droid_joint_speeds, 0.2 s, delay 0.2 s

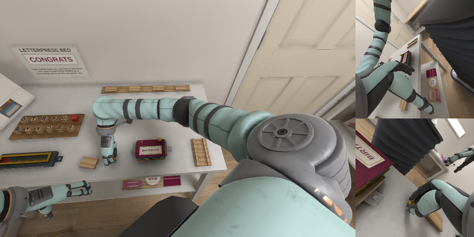R joints 56 23 -56 64 125 -103 -65, 433 -49 817, 0 0 -100, -74 68 0, 11, tips 13 27 104, 17 50 105, 3 51 105. L joints 42 57 -52 125 99 -70 -7, 331 103 917, 0 0 -100, 3 100 0, 81, tips 13 11 103, 18 -90 104, 3 -89 105. Torso joints 293. Base. Head -40 49. Camera 92 -49 1415, 45 -42 -79, -64 -77 5

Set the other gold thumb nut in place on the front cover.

[0.08, 0.12, 0.00, 0.23, 0.14, -0.07, 0.21, 1.00, 0.000, 0.000, 0.000, 0.000, 0.000, 0.000, 0.000, 0.000, 0.000, 0.00, 0.00, 0.00, 0.00, 0.00, 0.00, 0.00, 0.00, 0.000, 0.000, 0.000, 0.000, 0.000, 0.000, 0.000, 0.000, 0.000, 0.000, 0.000, 0.000, 0.00, 0.00, 0.00]
